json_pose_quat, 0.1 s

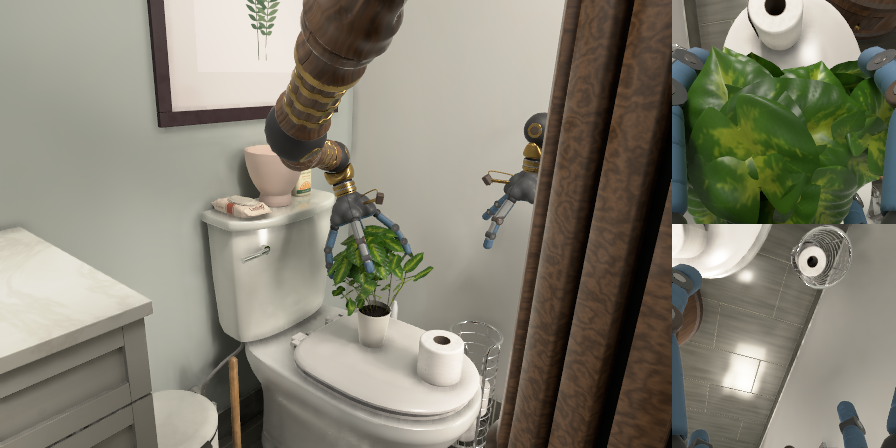R 659 -357 750, 1 2 -100, 15 -99 -2, 195, tips 0 -110 179, 145 0 158, 0 109 179, -145 0 158. L 738 34 689, -34 -27 -90, -92 31 25, 184, tips 0 102 180, 100 1 182, 1 -102 180, -102 0 180. Camera -375 420 1167, 92 -24 -31, -25 -97 2
{"right": {"position": [0.659, -0.357, 0.750], "rotation": [0.011, -0.997, -0.075, -0.007], "gripper": 0.195, "thumb": [0.000, -0.110, 0.179], "index": [0.145, 0.000, 0.158], "middle": [0.000, 0.109, 0.179], "ring": [-0.145, 0.000, 0.158]}, "left": {"position": [0.738, 0.034, 0.689], "rotation": [0.222, 0.586, -0.779, 0.007], "gripper": 0.184, "thumb": [0.000, 0.102, 0.180], "index": [0.100, 0.001, 0.182], "middle": [0.001, -0.102, 0.180], "ring": [-0.102, 0.000, 0.180]}}

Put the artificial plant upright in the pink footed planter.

{"right": {"position": [0.658, -0.357, 0.750], "rotation": [0.010, -0.997, -0.074, -0.008], "index": [0.146, 0.000, 0.158], "ring": [-0.146, 0.000, 0.158]}, "left": {"position": [0.738, 0.033, 0.708], "rotation": [0.223, 0.585, -0.780, 0.008], "gripper": 0.171, "thumb": [0.000, 0.096, 0.182], "index": [0.095, -0.001, 0.183], "middle": [-0.001, -0.091, 0.184], "ring": [-0.091, 0.000, 0.183]}}
